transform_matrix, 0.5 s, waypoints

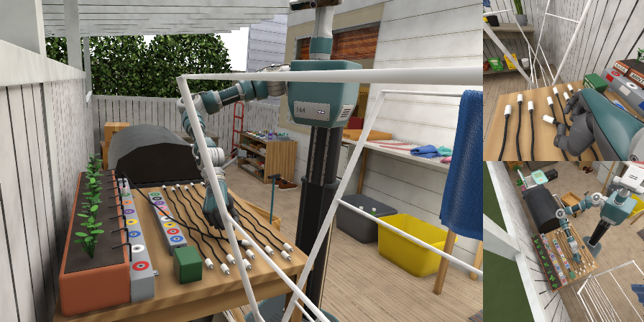R 482 19 42, -24 45 -86, 89 46 -1, 10, tips 17 29 106, 18 65 108, 7 43 74, -10 40 66, -22 39 60. Base. Camera 1053 484 421, -76 -61 -25, -64 77 6
matrix: -0.395 0.886 -0.243 0.482 0.766 0.463 0.445 0.019 0.507 -0.010 -0.862 0.042; gripper: 0.010; thumb: 0.017 0.029 0.106; index: 0.018 0.065 0.108; middle: 0.007 0.043 0.074; ring: -0.010 0.040 0.066; little: -0.022 0.039 0.060
base: 0.000 0.000 0.000

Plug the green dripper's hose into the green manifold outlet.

matrix: -0.394 0.886 -0.244 0.480 0.766 0.464 0.446 0.030 0.508 -0.011 -0.861 0.032; middle: 0.007 0.043 0.075; ring: -0.010 0.040 0.065; little: -0.021 0.039 0.059
